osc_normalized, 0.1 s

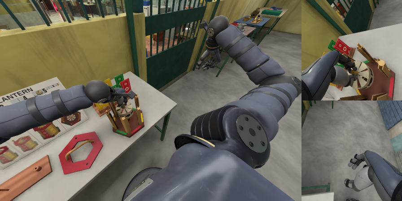R 318 -643 277, 26 16 -95, -41 -88 -26, 36, tips 15 21 124, 24 72 125, 6 72 125, -10 40 66, -21 39 60. L 457 -166 181, 0 0 -100, -70 71 0, 5, tips 15 -35 124, 24 -55 126, 6 -55 125, -10 -42 56, -22 -41 51. Base. Camera 109 -52 596, 49 -44 -75, -66 -75 0

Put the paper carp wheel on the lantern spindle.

[0.000, 0.000, 0.000, 0.000, 0.000, 0.000, 0.24, 0.000, 0.000, 0.000, 0.000, 0.000, 0.000, 0.000, 0.000, 0.000, 0.000, 0.000, 0.000, 0.000, 0.000, 0.000, -0.007, 0.010, -0.010, 0.000, 0.000, 0.000, 1.00, 0.000, 0.000, 0.000, 0.000, 0.000, 0.000, 0.000, 0.000, 0.000, 0.000, 0.000, 0.000, 0.000, 0.000, 0.000, 0.000, 0.000, 0.000]
